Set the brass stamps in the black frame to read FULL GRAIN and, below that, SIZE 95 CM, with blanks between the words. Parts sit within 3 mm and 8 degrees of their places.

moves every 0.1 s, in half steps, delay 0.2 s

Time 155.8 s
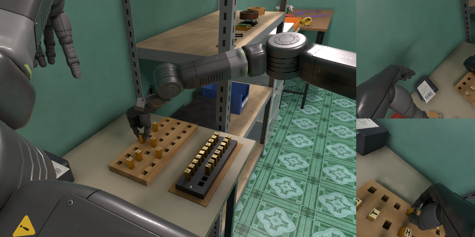C531 R465614417500600500413500550003t515533625i516557626m506544575r490541566l479539560e565553409 L443539368500600500573500432096t515512623i521394624m504394625r487393622l472396602e461532284

R504476499i502489496m500500497r500500497
R502454499t501511497m500500497r500500497l501501497
R505442496m500500497e501468498
R514440485m500500497r500500497l500500498
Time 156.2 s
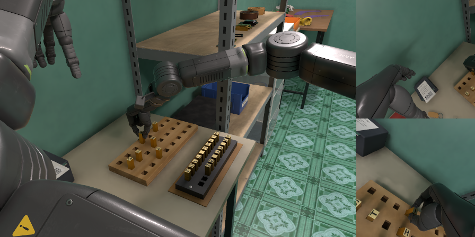C531 R465612417500600500414500550002t515534624i516557625m506544571r490540562l479539557e565552409 L442539368500600500573500432096t515512623i521394624m504394625r487393622l472396602e461532284

R529446473m500500497r500501497l500500498
R550462456500502500500
R564476441m500500497r500501498l500501498
R577488429502502499500e550472521
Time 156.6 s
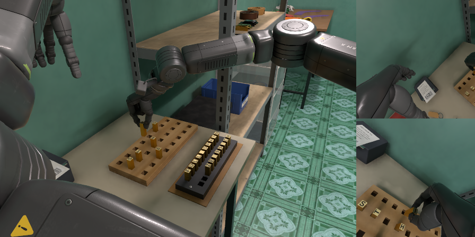C531 R469601414500600500414500550002t515534624i516557626m506544567r490541558l479540553e568545410 L442539367500600500573500432096t515512623i521394624m504394625r487393622l472396602e461532284

R585494421e549474519
R586496418m500501498r499501499l500501499e546476515
R588498418500500500500e541484513
R588498418500502500500e534484509
